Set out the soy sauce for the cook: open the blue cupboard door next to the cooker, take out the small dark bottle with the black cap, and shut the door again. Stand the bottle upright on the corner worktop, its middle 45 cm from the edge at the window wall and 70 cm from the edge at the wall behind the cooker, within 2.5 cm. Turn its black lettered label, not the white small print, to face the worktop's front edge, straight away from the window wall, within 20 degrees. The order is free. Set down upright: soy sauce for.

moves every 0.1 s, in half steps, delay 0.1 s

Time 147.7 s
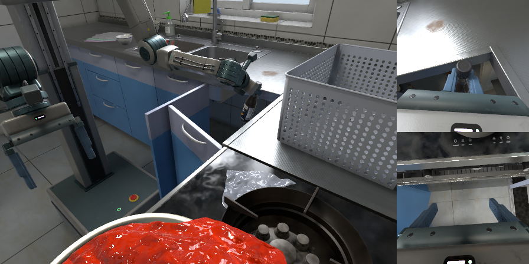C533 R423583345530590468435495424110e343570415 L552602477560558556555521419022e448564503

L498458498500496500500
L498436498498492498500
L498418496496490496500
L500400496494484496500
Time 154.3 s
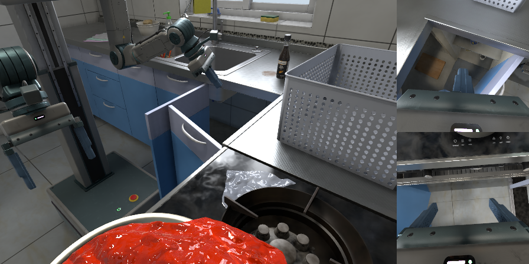C533 R423583345530590468435495424110e343570415 L508585450554583488458515410000e410570509

L415526447499552516500
L421530452499552514500
L426536458501552514500
L430540462501552514500
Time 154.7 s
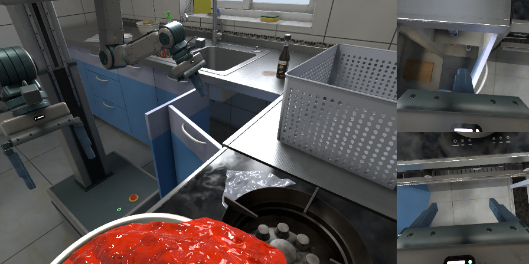C533 R423583345530590468435495424110e343570415 L495589441542587475434510425000e402570507

L436544464503552512500
L440550469503552512500
L443556473505554512500
L445562475505554512500
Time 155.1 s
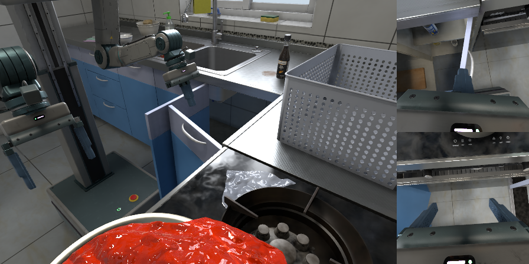C533 R423583345530590468435495424110e343570415 L486596436530590468418507444000e400569507

L449570477507554510500
L455580476507552510500
L459592474508550508500
L465600472506544508500
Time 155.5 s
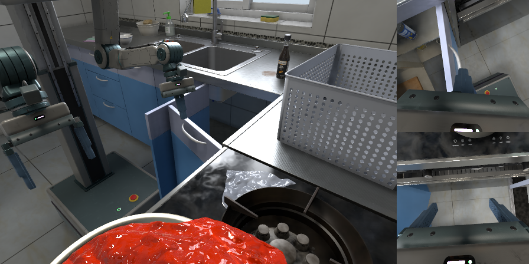C533 R423582345530590468435495424110e343570415 L478608432513593465404503473000e401570507

L475600475504534506500
L489586479502522504500
L510558497500510502500
L531532518498500498500
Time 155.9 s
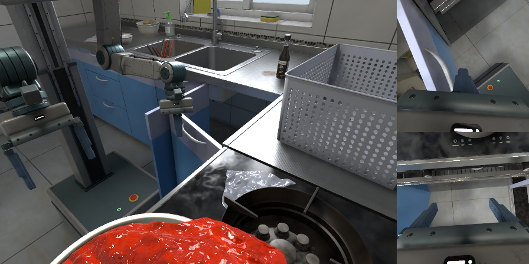C533 R423583345530590468435495424110e343570415 L474622428504594465401500489000e403570505

L552514537494488496500
L565504548490478493500
L579502552488468493500
L593504555486464491500
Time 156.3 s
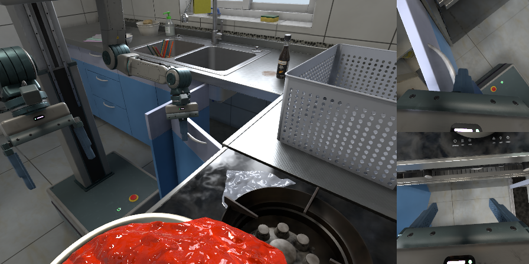C533 R423582345530590468435495424110e343570415 L482626432507593463401502484000e410571513

L605504552482458491500
L614506546481456489500
L622506539481452487500
L627506529481452487500
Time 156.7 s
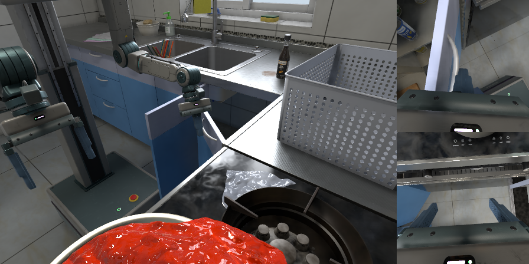C533 R423583345530590468435495424110e343570415 L495627439518589459406504466000e416571520

L629504519481452489500
L630502509481454489500
L626502501483456489500
L621500493483458489500
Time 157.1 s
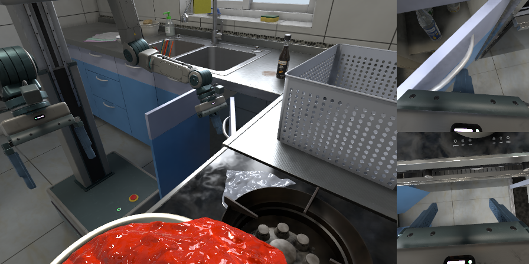C533 R423582345530590468435495424110e343570415 L518628442536583457419504441000e429570523

L609498486485462489500
L597496481487466489500
L583494479488470491500
L573494478488474493500
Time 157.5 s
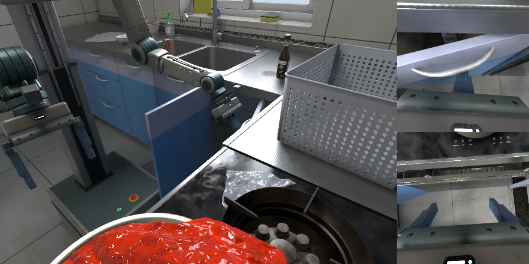C533 R423582345530590468435495424110e343570415 L535629441549577459433503426000e438568517

L561494479490478493500
L551496481492480496500
L539496484494484496500
L527496487496488496500
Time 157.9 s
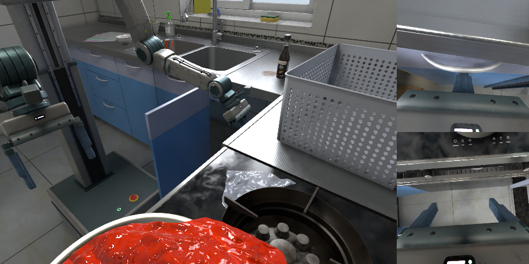C533 R423582345530590468435495424110e343570415 L545628437556573461443500418000e444566511

L516496493496492498500
hold
hold
hold
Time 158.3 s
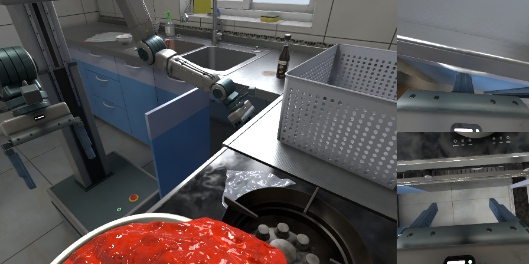C533 R423582345530590468435495424110e343570415 L547628436558572463447499415000e445565509

hold
hold
L479486517
L458478536502498502500
L431472560504496506500
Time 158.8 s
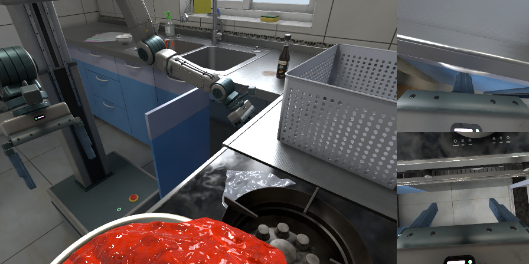C533 R423583345530590468435495424110e343570415 L547628437559572463447499415000e445566510

L412470577504492508500
L397474588505490512500
L389478596505488514500
L384480600505488516500
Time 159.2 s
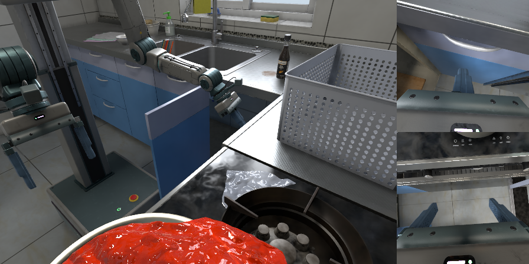C533 R423582345530590468435495424110e343570415 L531623450556576467451499413000e430570524

L382480604505488516500
L382476604507488514500
L382472604507488514500
L382468602507488514500
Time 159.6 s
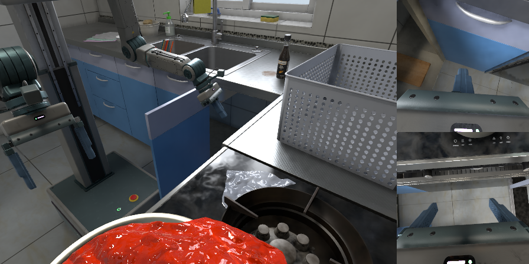C533 R423583345530590468435495424110e343570415 L516621464552581472456498410000e420570536

L382466602507488514500
L384464602505490514500
L384462602505490514500
L384462602507490514500
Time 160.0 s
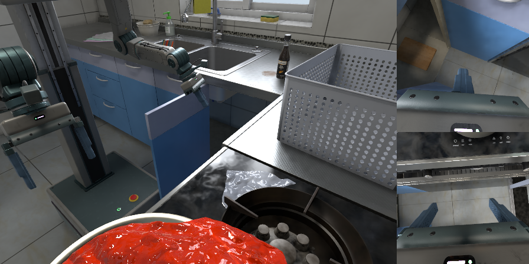C533 R423583345530590468435495424110e343570415 L498616479547585478461498408000e408566552

L382462600507488514500
L380468600507488516500
L378478599507486518500
L378496599509482523500
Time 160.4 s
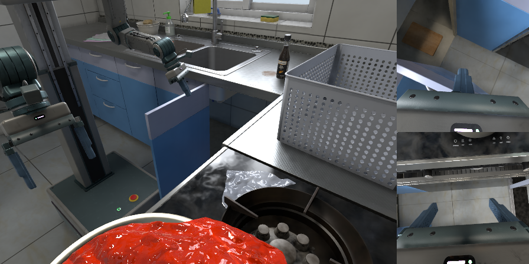C533 R423582345530590468435495424110e343570415 L480611494542589484467498406000e397558568

L383518596511480525500
L401552583511480525500
L424578564509482523500
L456592542505486516500
